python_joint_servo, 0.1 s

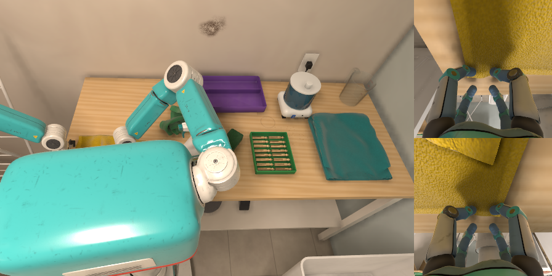R joints 96 14 -113 108 -83 43 67, 233 -6 18, -24 5 -97, -79 -59 17, 37, tips 0 -25 123, 25 0 122, 0 26 123, -26 0 123. L joints 90 48 -122 123 -91 49 29, 268 220 18, -26 4 -97, 56 -81 -18, 37, tips 0 25 123, 25 0 123, 0 -26 123, -25 0 123. Torso joints 557. Base. Camera -244 -152 992, 54 -15 -83, -18 -98 7
right.servo_j([1.675, 0.243, -1.966, 1.890, -1.441, 0.756, 1.177])
right.gripper.move(0.037)
right.move_thumb(0.000, -0.025, 0.123)
right.move_index(0.025, 0.000, 0.122)
right.move_middle(0.000, 0.026, 0.123)
right.move_ring(-0.026, 0.000, 0.123)
left.servo_j([1.573, 0.846, -2.126, 2.141, -1.586, 0.850, 0.513])
left.gripper.move(0.037)
left.move_thumb(0.000, 0.025, 0.123)
left.move_index(0.025, 0.000, 0.123)
left.move_middle(0.000, -0.026, 0.123)
left.move_ring(-0.025, 0.000, 0.123)
torso.move(0.557)
base.move(0.000, 0.000, 0.000)

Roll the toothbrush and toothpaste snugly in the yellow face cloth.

right.servo_j([1.664, 0.242, -1.967, 1.878, -1.430, 0.761, 1.160])
right.gripper.move(0.029)
right.move_thumb(0.000, -0.021, 0.123)
right.move_index(0.022, 0.000, 0.123)
right.move_middle(0.000, 0.021, 0.123)
right.move_ring(-0.021, 0.000, 0.123)
left.servo_j([1.566, 0.840, -2.127, 2.128, -1.577, 0.853, 0.502])
left.gripper.move(0.028)
left.move_thumb(0.000, 0.020, 0.123)
left.move_index(0.021, 0.000, 0.123)
left.move_middle(0.000, -0.021, 0.123)
left.move_ring(-0.021, 0.000, 0.123)
